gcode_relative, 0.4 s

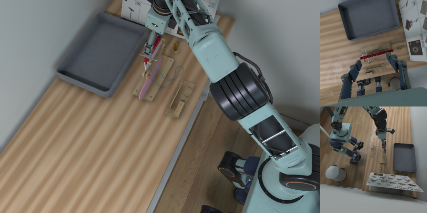R 576 -211 1029, 20 0 -98, 1 -100 0, 89. Base. Camera 262 346 1825, 22 -39 -89, -90 -44 -3

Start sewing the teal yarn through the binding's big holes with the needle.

G91 G1 X29.3 Y18.9 Z-5.5 A-0.2 B0.2 C0.0 S22.0
